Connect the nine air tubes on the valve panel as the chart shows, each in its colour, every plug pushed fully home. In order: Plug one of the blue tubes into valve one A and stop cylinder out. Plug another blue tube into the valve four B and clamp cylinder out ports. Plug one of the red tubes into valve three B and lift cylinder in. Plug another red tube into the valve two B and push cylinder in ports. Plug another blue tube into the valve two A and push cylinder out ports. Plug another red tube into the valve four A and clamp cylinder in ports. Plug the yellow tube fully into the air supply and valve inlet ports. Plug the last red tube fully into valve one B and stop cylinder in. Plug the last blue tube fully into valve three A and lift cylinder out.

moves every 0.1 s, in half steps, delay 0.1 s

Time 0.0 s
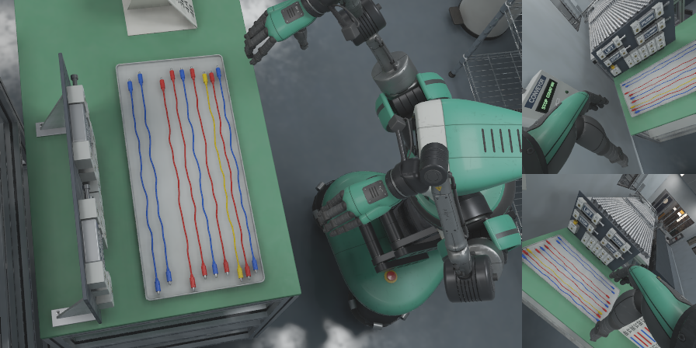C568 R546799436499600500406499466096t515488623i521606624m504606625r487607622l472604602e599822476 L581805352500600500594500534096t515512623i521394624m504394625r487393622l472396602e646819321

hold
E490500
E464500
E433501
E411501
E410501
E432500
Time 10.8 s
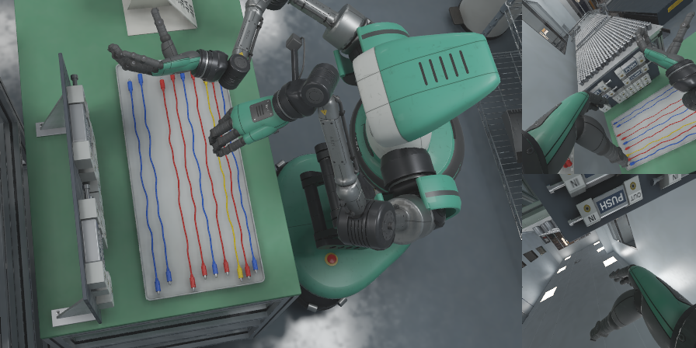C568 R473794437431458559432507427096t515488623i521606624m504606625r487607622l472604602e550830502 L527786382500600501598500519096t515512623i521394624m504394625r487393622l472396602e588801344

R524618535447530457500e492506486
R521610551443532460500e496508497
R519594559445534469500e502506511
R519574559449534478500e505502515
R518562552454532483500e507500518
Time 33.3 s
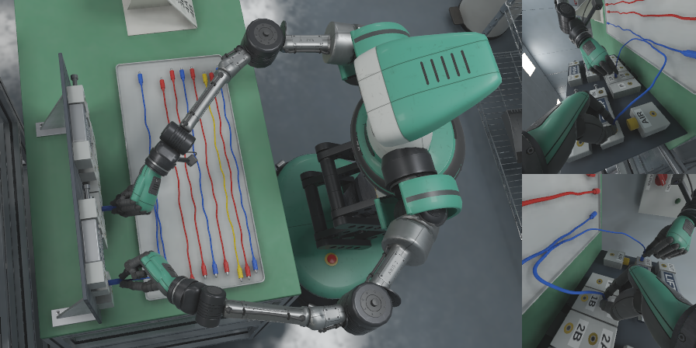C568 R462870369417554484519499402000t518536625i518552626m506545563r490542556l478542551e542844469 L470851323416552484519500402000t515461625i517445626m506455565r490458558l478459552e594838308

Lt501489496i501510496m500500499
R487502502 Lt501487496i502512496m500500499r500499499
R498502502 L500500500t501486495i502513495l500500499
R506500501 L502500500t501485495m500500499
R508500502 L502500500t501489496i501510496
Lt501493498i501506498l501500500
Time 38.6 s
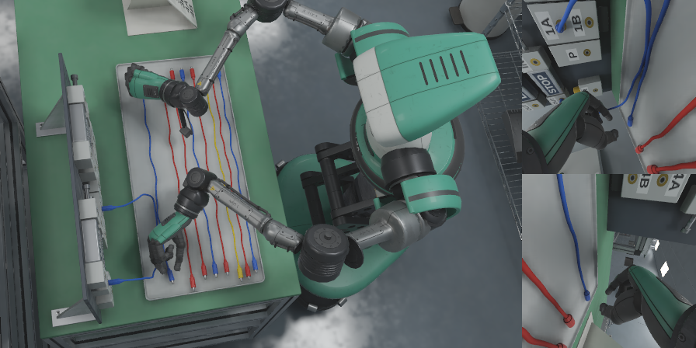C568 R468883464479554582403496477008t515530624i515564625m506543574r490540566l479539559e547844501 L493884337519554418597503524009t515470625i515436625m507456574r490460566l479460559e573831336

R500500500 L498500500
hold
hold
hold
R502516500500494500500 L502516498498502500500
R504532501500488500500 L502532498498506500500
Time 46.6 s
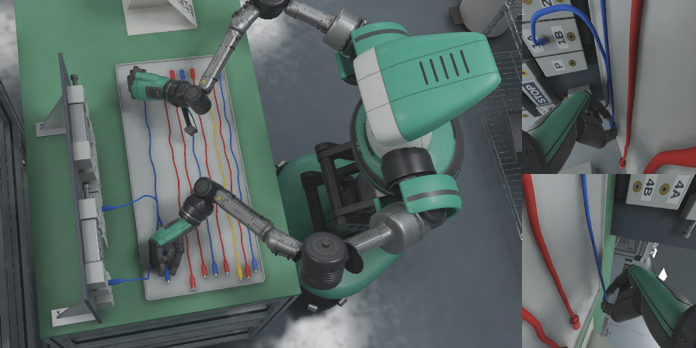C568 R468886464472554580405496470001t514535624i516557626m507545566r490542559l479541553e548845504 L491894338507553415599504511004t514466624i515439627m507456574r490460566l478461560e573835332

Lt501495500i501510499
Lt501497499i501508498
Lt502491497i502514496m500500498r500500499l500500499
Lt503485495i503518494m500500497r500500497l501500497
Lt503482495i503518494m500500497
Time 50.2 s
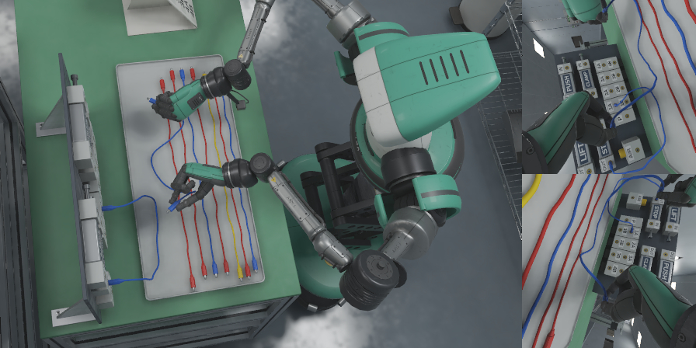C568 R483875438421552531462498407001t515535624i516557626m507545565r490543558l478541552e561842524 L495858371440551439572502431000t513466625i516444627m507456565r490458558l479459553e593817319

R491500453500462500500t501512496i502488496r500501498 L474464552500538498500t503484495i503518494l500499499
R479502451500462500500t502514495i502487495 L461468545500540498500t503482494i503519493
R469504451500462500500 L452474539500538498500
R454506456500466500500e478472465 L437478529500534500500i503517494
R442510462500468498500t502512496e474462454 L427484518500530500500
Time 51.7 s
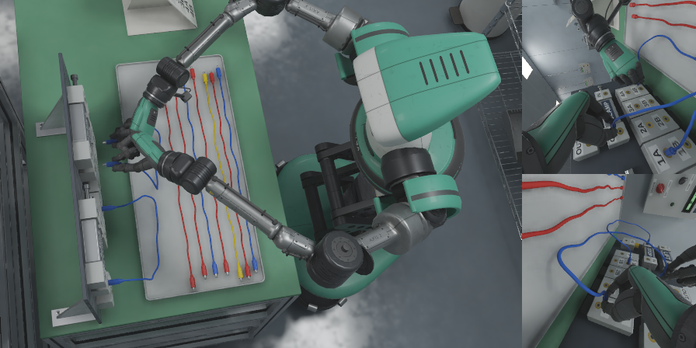C568 R458879414417553482521499402000t514535624i516557626m507545563r490543556l478542551e549844506 L462847388417552482521500402001t514467626i516446626m507455562r490457556l478458551e577826331

Rt501506498i501494498m500500502r500499502 Lt502486497r500500502
Rl501499501 Lm500501502l501501502
hold
Lt502489497i502511497
R500498500 L502498500
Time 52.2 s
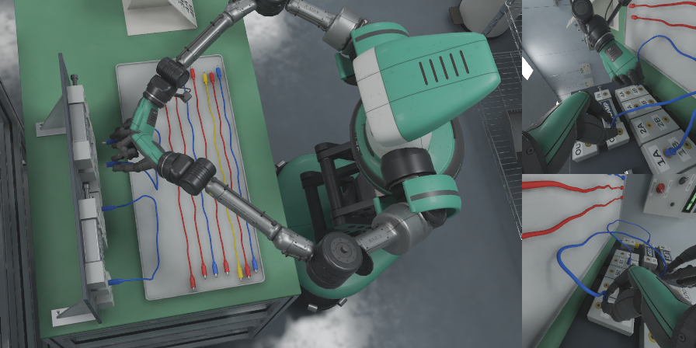C568 R458879414417553482521499402001t514535624i516557626m507545565r490542558l479541552e549844506 L462847388417552483520500402001t515466626i516444627m507456566r490457558l479459553e577827331

hold
hold
R498508498 L498508500
R496518497500502500500 L496518499t501488496r500501500
R493522497 L492522498
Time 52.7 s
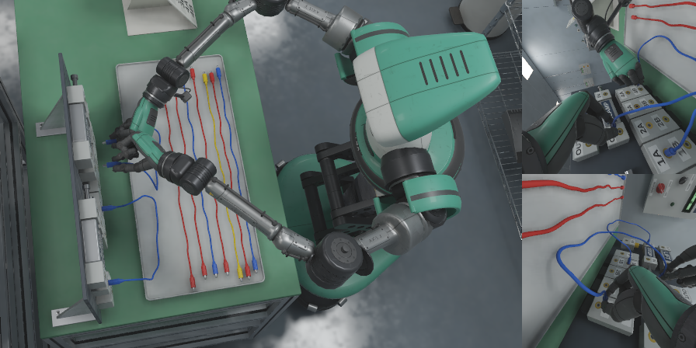C568 R457879414417553482521499402001t514535624i516557626m507545565r490542558l479541552e549844506 L462848388417552483520500402001t515467626i517445626m507456566r490457558l479459553e577827331

R490516498 L490516498500498500500
R490508500 L488508498
R488500500 L488502498
R486500497 L488498498e494504509
R489500496 L486498497e494502511
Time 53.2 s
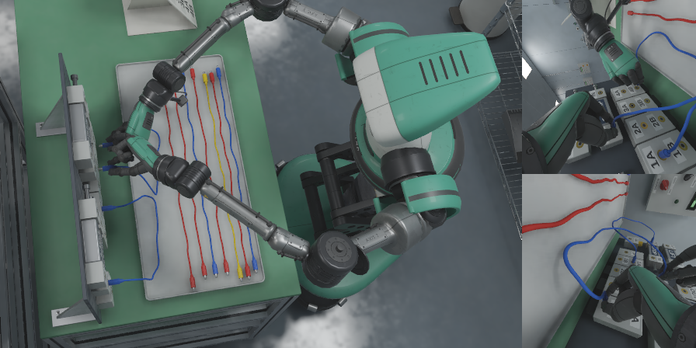C568 R455882414417553482520499402001t514535624i516557626m507545565r490542558l479541552e547847504 L459852387417552482521500402001t515467625i517445626m507456566r490458559l479459553e575829332

R492498498 Le495504507
hold
hold
hold
hold
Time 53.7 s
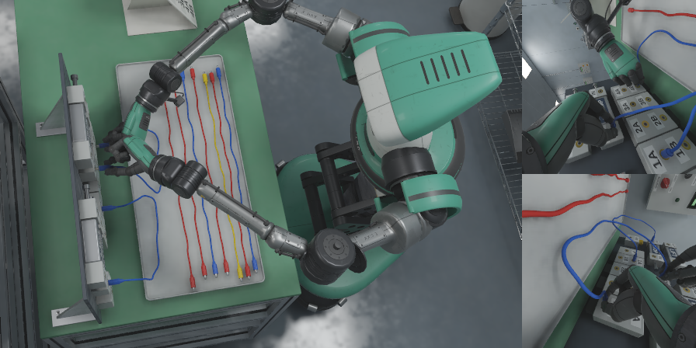C568 R453883413417553482520499402001t514535624i516557626m507545565r490542558l479541552e547848502 L457851387417552482521500402001t515467625i517445626m507456566r490458559l479459553e574830333

hold
R498500500 L498500500
hold
hold
Lt501486496
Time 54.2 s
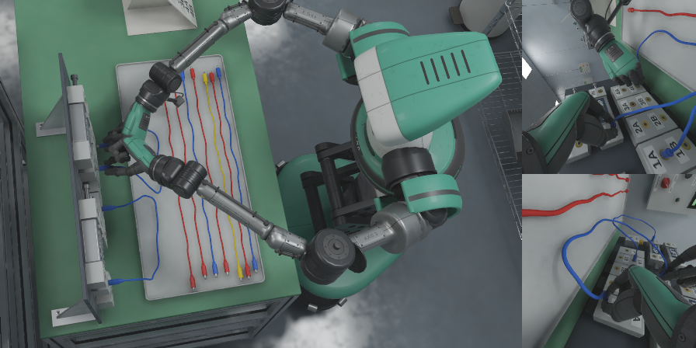C568 R453883413417553482520499402001t514535624i516557626m507545565r490542558l479541552e547848502 L457851387417552482521500402001t515467625i517445626m507456566r490458559l479459553e574830333

Lt501485496i502512496m500499499r499499499l500499499
Lt501484495i502514495m500499498r499499498
Lt502483495l500499498
R498500500 L496500499t502484496i501511497m500500498
R496500499t502507498 L494500499500500498500
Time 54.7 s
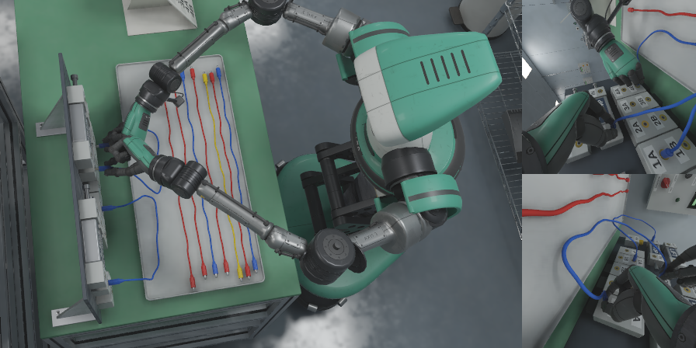C568 R453883413417553482520499402001t514535624i516557626m507545565r490542558l479541552e547848502 L457851387417552482521500402002t513468626i517448626m507455564r490457557l478458552e574830333

R494502499 L494500499t503482495i502511496r500499499
R492502500 L492502498t503481494i502515495
R492502500i501494498 L490502498t502481493i502518493
R492502500t500509498i501492498m500500499r500500499l500501500 L490502498t502480493i502519493
Rt500510497i501490497r500501499l500501499 L491502496
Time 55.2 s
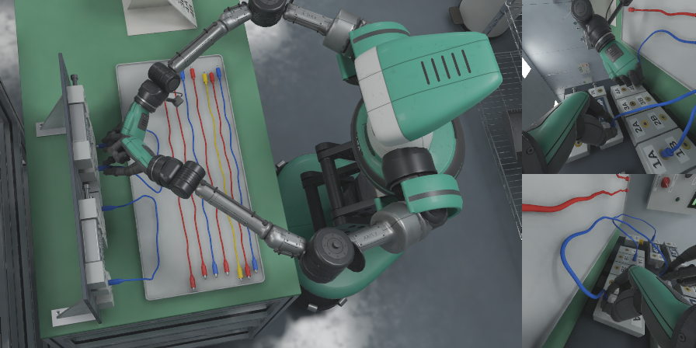C568 R452882413417553482520499402001t516536624i516558626m507545565r490542558l479541552e547849501 L457851387417553482521500402000t514466625i516445627m507455563r490457556l478458551e574831334

Rt500511496i502488496m500500498r500501498
Rt500512496i502486495
Rt500514495i502485494
Lt502482495i503517494
R492502498500502502500 L494502497t501492498i501508498
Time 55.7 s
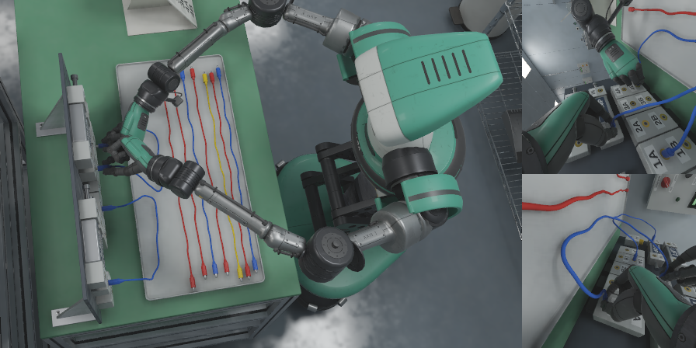C568 R452883413417553482520499402000t515536624i516557626m507545563r490543556l478541551e546849501 L456851387417553482521500402000t514466625i516445627m507455563r490457556l478458551e573831334

R492502498499502504500 L496500499t500501500i500499500
R492502500499502504500 L498500500
L500502500t500501499i500498500
R490502500 L507504497500502500500t500501499i499496500
L515506497500504502500t500502499i499494500
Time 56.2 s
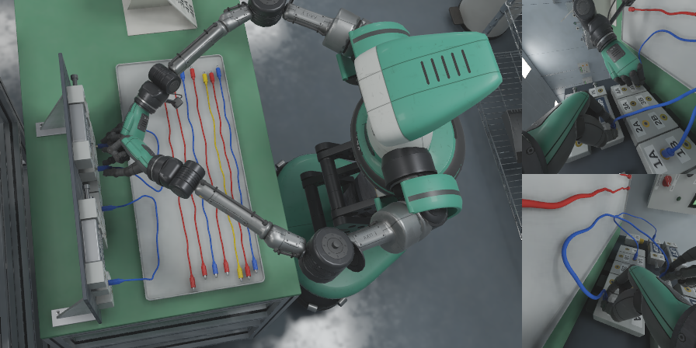C568 R452883413416551483519499402000t515536624i516557625m507545563r490543556l478541551e547849501 L457851387417553482521500402004t514469625i516445626m507455563r490457556l478458551e574831334

R490500500 L515506497t501505499i498487498m500501505r500502503l501502502
L507504497i498485497m500502507r500501503l501503503e508492491
Lt501500500i499492497m500501505r500502506l500502505
L498504502t501497500i500499500r500501503
Li500504501m500500502r500500502
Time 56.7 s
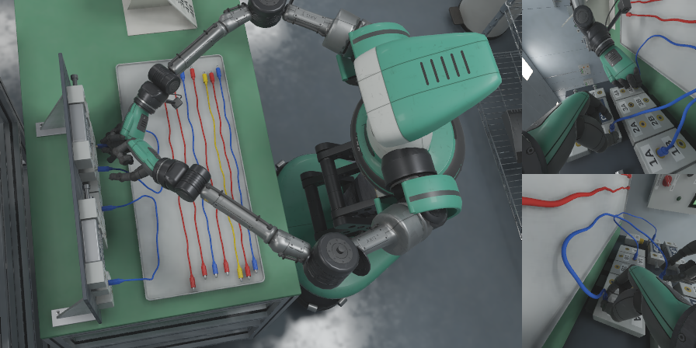C568 R451883413416551483519499402000t516536624i516557625m507545563r490543556l478541551e546849501 L459852386416552483520500402014t515474624i515432624m507457569r490458560l479461554e576830331

Lt500498500r500500502l501500502
Rt499513495
Lm500500502r500500502
Li500501500r500500502l500500502
L496504499m499500502
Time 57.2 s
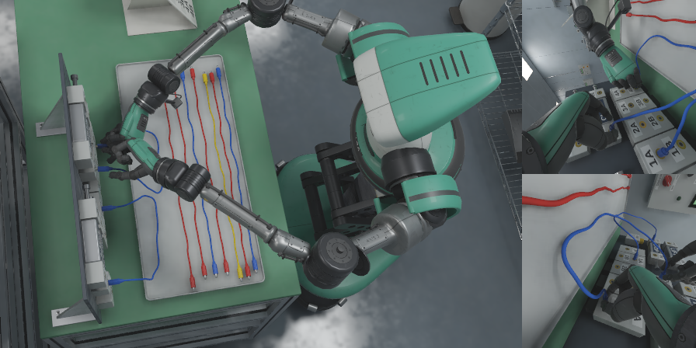C568 R451883413416551483519499402000t516536623i516557625m507545563r490543556l478541551e546849501 L459852386416552483520500402009t515470624i515436625m507457571r490459564l479461558e576830331

Lm499500502
Lm500499502r500501501
hold
Lm500499501
Rt499510497i502490497
R496500501t500503499i501497499
R498498500t500499500i500501500 L500500500
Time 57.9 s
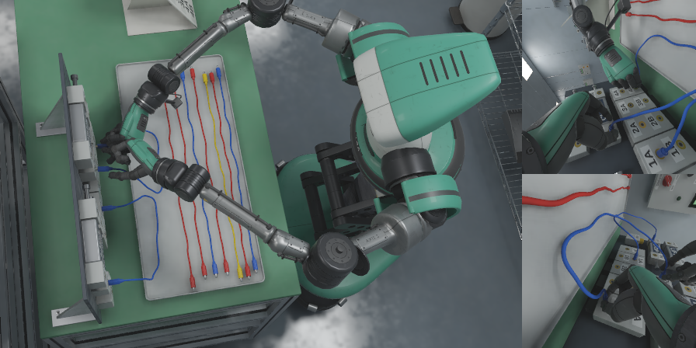C568 R451883413416551483519499402000t515536623i516557626m507545563r490543556l478541551e546849501 L459853386416552483520500402009t515470624i515437625m506456574r490460566l478461559e576830331

R500498500t500498500e502488500
R506498501t500498500i499501500
R517500505500500498500t500498500i499502500
R525504509501502496500t500498500i499503500
R517500505t500499500
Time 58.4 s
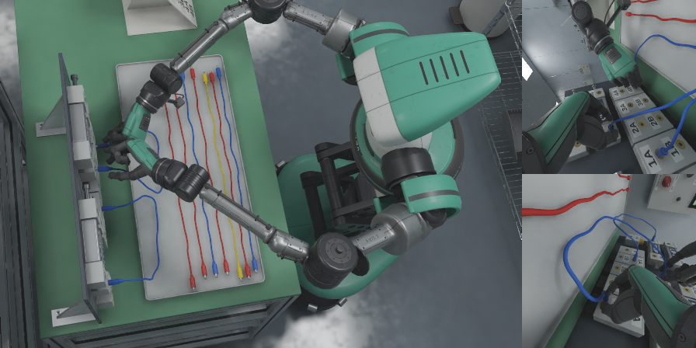C568 R453883414416552483519499402004t515533624i515560626m507545563r490543556l478541551e547847502 L459853386416552483520500402009t515470624i515437625m506456574r490460566l478461559e576829331

R508500502i500502500m500500502r500499501l500499501
Ri500502500m500499505r500498504l500499504
Rt500499501m500499504r500499503l500499503
Rm499499507r500499506l501499506
Rr500499505
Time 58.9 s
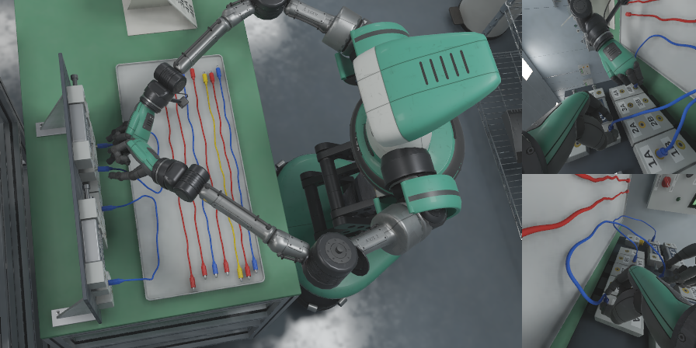C568 R455883414416552484518499402007t515531624i515563626m507544567r490541560l478540555e548845504 L459853386416552483520500402009t515470624i515437625m506456574r490460566l478461559e576830331

Rt500499500m500500505r500499505
Rl500500502
Rm500500502 L504498501
R502500500 L504496501
Rr500500501
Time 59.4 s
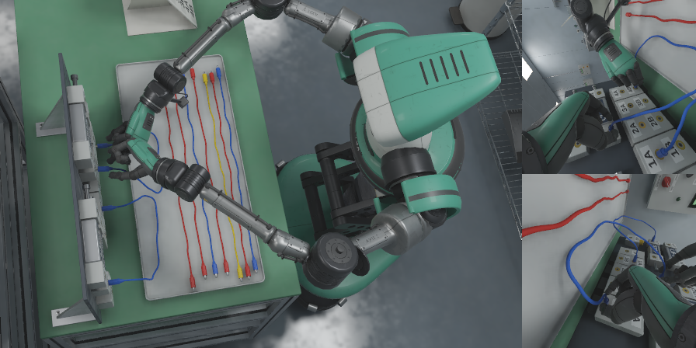C568 R455883414416552484518499402008t515530624i515564626m506543574r490540565l479539559e548845504 L459853386416552483520500402009t515470624i515437625m506456574r490460566l478461559e576829331

hold
hold
R500498500t500503500i500496500 L500496500t500497500i500502500
R500496498t500505500i501494500 L500494500t500495500i500504500
Ri501494500 Lt500495500i500504500
Rt500504500i501493500 Lt500495500i501505500
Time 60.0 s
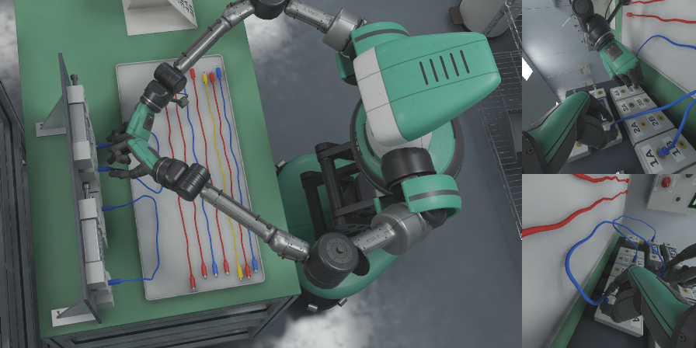C568 R455883414416552484518499402003t515534624i516559626m506543574r490540566l479539560e548845504 L459852386416552483520500402004t515467624i515439625m506456574r490460566l478461559e576829331

Rt500504500i500494500 Lt500495500i501505500
Rt500504500i501494499 Lt500495500i501505500
R498500500t500501500i500496499 L498500500t500495500i500505500
R494500499t500507498i501490497m500500499r500500499l500500499 L494500499t500497499i500503499
Rt501512496i502486495m500500497r500500497l500500497 Lt500491497i501509497m500500498r500500498l500500499
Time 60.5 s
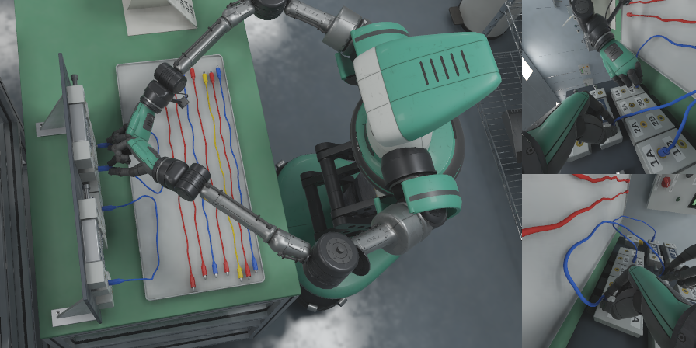C568 R455883414416552484518499402000t515536625i516554626m506543574r490540566l479539560e548845504 L459852386416552483520500402000t515463625i516444626m506456574r490460566l478461559e576829331

Rt501515495i503484494l501500497 Lt501488496i502511496m500500497r500500497l501500497
Rm500500497r500500497 Lt500489497m500500497r500500497
Rm500500497r500500497l501501498 Lt501488497i502511497m500500497r500500497l501499497
Rm500500497l500500498 Lt501487496i502512496m500500497r500500497
Rm500500497r500500497l500500498 L494500499t501486495i502513495m500500497l500500498
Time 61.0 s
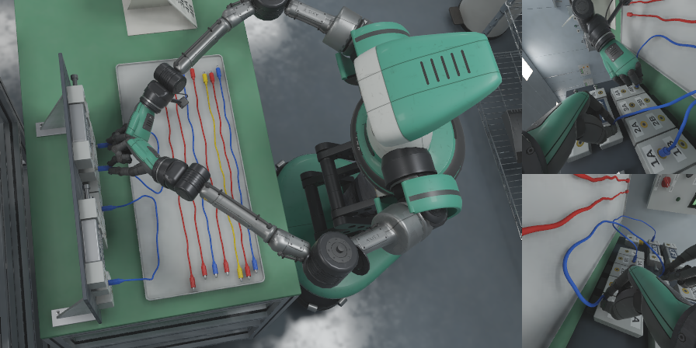C568 R455883414416552484518499402000t516536625i517553626m506543569r491540562l479540556e548845503 L459851386416552483520500402000t516462625i516445626m506456570r490460562l479460556e576829331

Rm500500497r500500497l500500498 L490500498t500485495i502515495m500500497r500500497l500500498
R494502499 L487502495
Rm500500497r499501497l500501498 L483504493i502515494m500500497r500499497l500499498
L481504492
R492502498 L479504492t499490497i501509497m500499498r500499499l500499499
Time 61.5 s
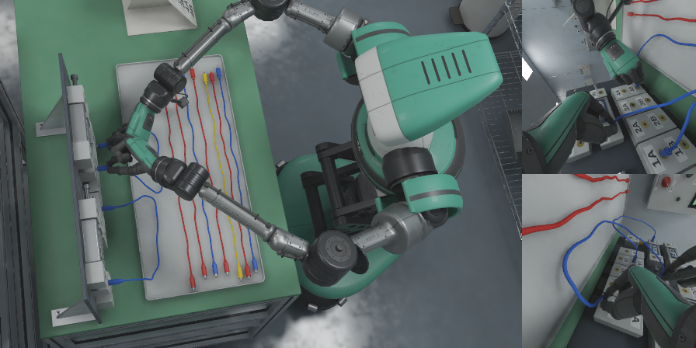C568 R455883414416552484518499402000t516536625i517553626m506543565r490540558l479541553e547845503 L458851387417553484519500402000t516462625i516446626m506456566r490459558l478460553e575830332

Rm500501499r500501499l500501499 L480504490
L483506493m500500501r500499502l500500501
hold
Rm500501499r500502499l500500499
hold
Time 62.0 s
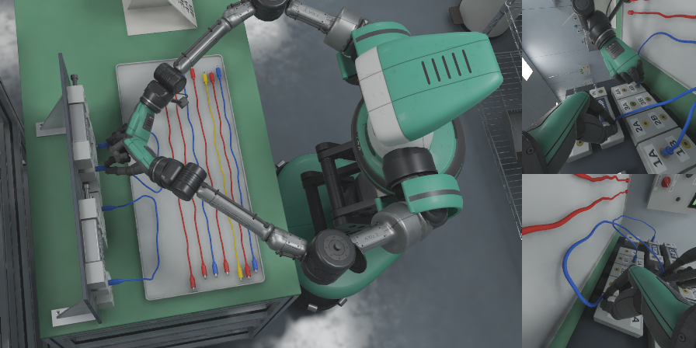C568 R455883414416552484518499402000t516536625i517553626m506544563r490542556l478542551e547846503 L457851386416552484519500402000t517462625i516446626m506456566r490458559l478459553e574831333

L493504495m500500502l501500501
R490500498 L502502500
R488498498 L504500503
R484496499
R482496499 L500502500i502510497m500500499
R480498500 Lt501494498i501506498
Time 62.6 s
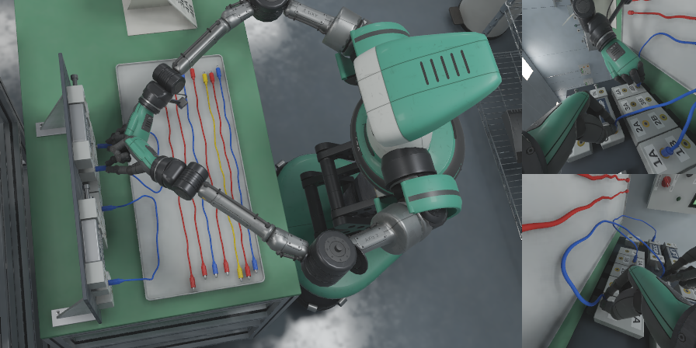C568 R454883413417553484519499402000t517536625i518553626m506545563r490543556l478542551e547846503 L458850387416552483520500402000t514459624i516448626m506456568r490458559l479459554e575830332

R482502499500500500500 Lr500500499l500500499
R486502499 L496506499t502495499i501506498m500500499
Lt502493498i501507497
Lm500500499
hold
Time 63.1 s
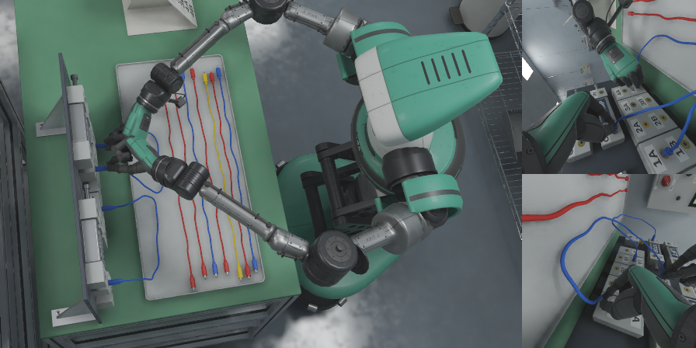C568 R453882413417553484519499402000t517536625i518553626m506545563r490543556l478542551e547847502 L459851387416552483520500402000t513458624i517448626m506456566r490458559l479459553e575830332

R494500501 L496502499
R504498501 L500502500t502495498i501507498
R508500500 L500500500t502494498
R508498500 Li501508498
Lt502494498
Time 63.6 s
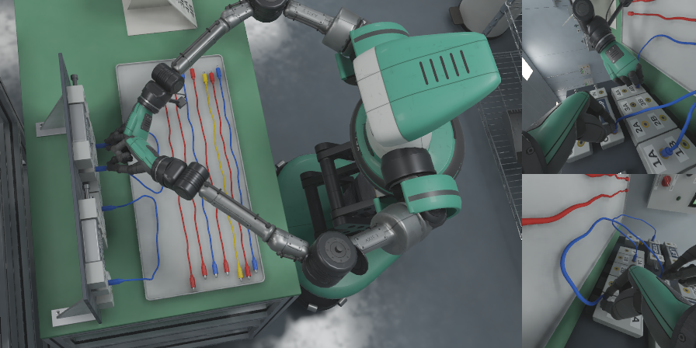C568 R454882413417553484518499402000t516536625i517552626m506545563r490543556l478542551e547845503 L458851387416552483520500402000t513457624i517448625m506456566r490458559l479459553e575830332

hold
R502498500 Li501508497m500500501
Lr500500501l500500501
R502498500
hold
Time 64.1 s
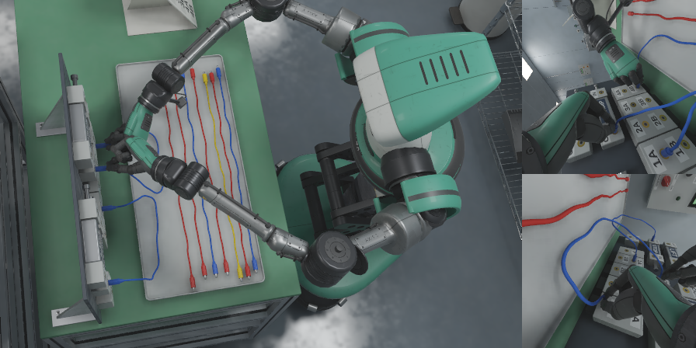C568 R454882413417553484518499402000t515536625i517553626m506545563r490543556l478542551e547846503 L458851387416552483520500402000t513458624i516448626m506456566r490458559l478459553e575830332

hold
R500498500 Lm500500501
hold
R502498500
hold
Rt501514495 Lt503493498i501507497
Rt500508497i500493497m500499503r500498502l501499502 Lt503499499i501502499m500500502r500500502l500500502
Rt500499499i499504499m500499506r500499503l501498505 Lt502507500i499494500m500501505l501501504
Rt500495500i498511500m500498509r500499506l501498508 Lt502512501i499490500m500500506r500503504l500500503
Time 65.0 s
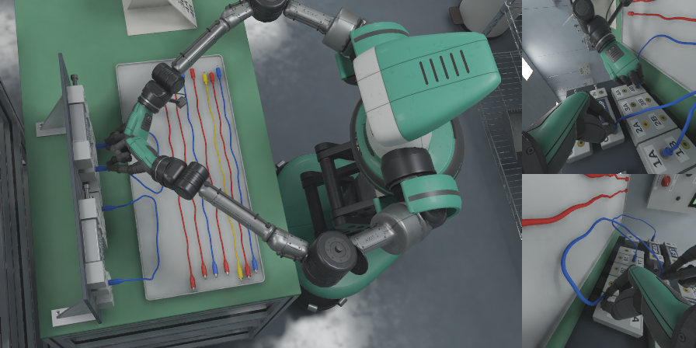C568 R454882413417553484519499402000t515536625i517553626m506545563r490543556l478541551e547846503 L458851387416552483520500402000t513458624i516447626m506456568r490458560l478459554e575830332

Rt500494500i499511500m500500505r500499505 L502500500t501513501i498488500r500502504l500500502
Ri499508500 Lt501508500i499493500m500500502l500500502
Rt500498500m500500502r500500502l500500502 Lt500502500
R500500500i499500500m500500503r500500502 Lr500499501
Ll500501501
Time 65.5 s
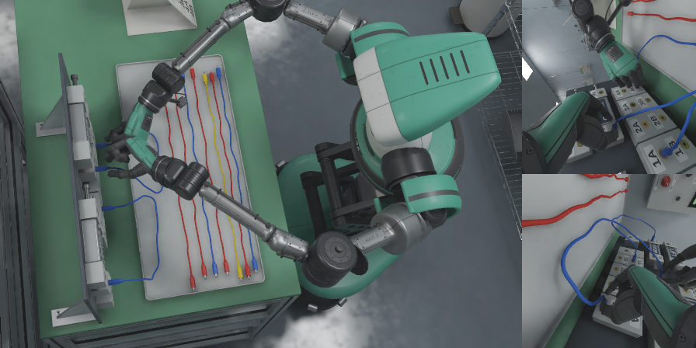C568 R454882413417553484519499402009t515530624i515564625m506544571r490541563l479539559e547846503 L459851387416552483520500402009t515471624i515437625m506456574r490460565l478460559e575830332

Ri500499500r500500502
R508496502m500500501 L508496502
R527484505500504500500r500499501 L526486503500498500500
R545474511500508500500r500499501 L544478505500494500500
R554470515500512500500e528442534 L556476503500488500500
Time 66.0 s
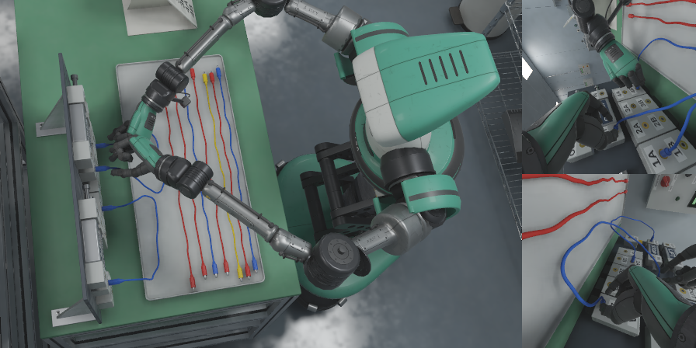C568 R457881414416553485517499401008t515530624i515563625m506544574r490540566l479539560e548843504 L462849387417552482521500402008t515470624i515437625m506456574r490459566l478461560e577828330

R556476517500514500500e527468538 L559482501500484500500
R556478515498518500500 L559486499500482500500
R559478520498526498500 L566492495500476500500
R564472525500534500500 L577492491500468500500e546458484
R561472532500538500500 L575496482502464500500e539468487
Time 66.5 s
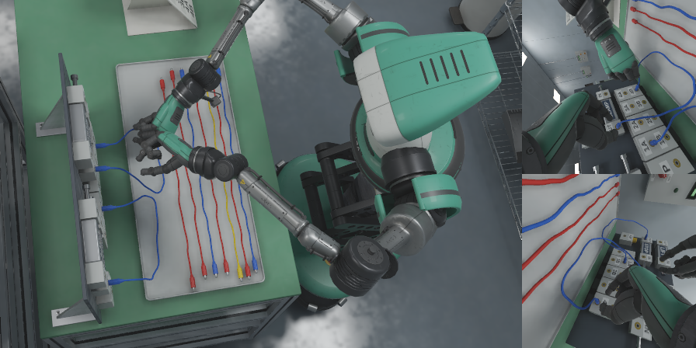C568 R473874419415553500499499400008t515530624i515563625m506544574r490540566l479539560e555837514 L478846386420552468537500407008t515470624i515437625m506456574r490459566l478461560e587815325

R550478536498538502500 L567504472502462500500
R535486537498538500500 L553516459502462500500
R525492540500538500500 L542524451500462500500
R516496542500540500500e500490498 L533530443500460498500
R512498545500540500500 L530534439500460498500
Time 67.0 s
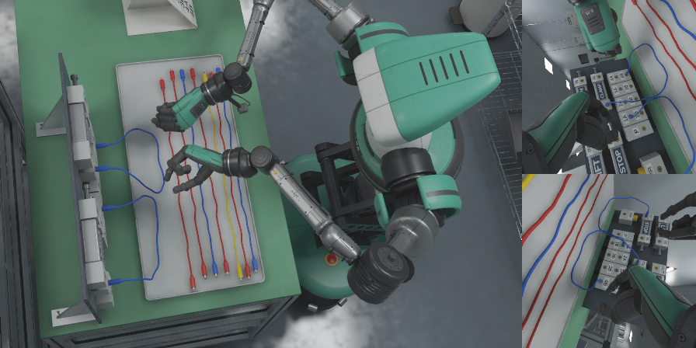C568 R484870430419552527466497406008t515530624i515563625m506544574r490540566l479539560e558839520 L494849376434551445565502424008t515470624i515437625m506456574r490459566l478461560e595811321

R507500546500538500500 L527536434500462500500
R503504549500538498500 L522542429500462500500e503506493
R499506549500538498500 L518544426500462498500e501506494
R497508548502540500500 L517546426500462498500e497510495
R495510548502540500500 L514546427500462500500e493512497
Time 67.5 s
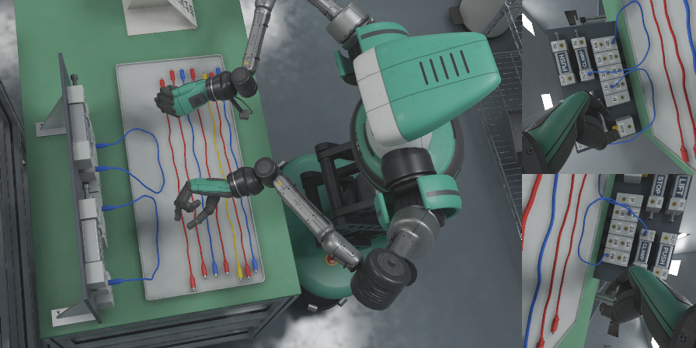C568 R485871444433553552436496423008t515530624i515563625m506544574r490540566l479539560e557838519 L501860357457552427587503451008t515470624i515437625m506456574r490459566l478461560e597813318

R493514546500538500500 L514550429500462500500
R494516544500538500500 L513550435500462500500
R494522542500538500500 L511556441500462500500e475540493
R495530536500538500500 L510558449500464500500
R494540531500536500500e481502470 L506560458500466500500
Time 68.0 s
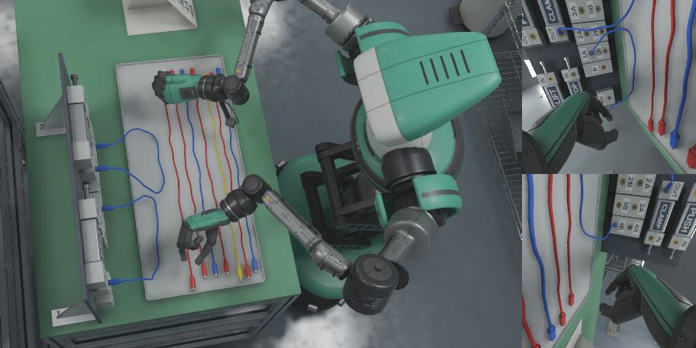C568 R484875457455553572414495450008t515530624i515563625m506544574r490540566l479539560e554839515 L506873339484553417598503483008t515470624i515437625m506456574r490459566l478461560e593819317

R496542522500530500500e483502472 L503552474500474502500
R498534510500522500500e485506475 L502538488500484502500
R500520502e491504484 L501520496500492500500
R502508500
R502500500500500500500
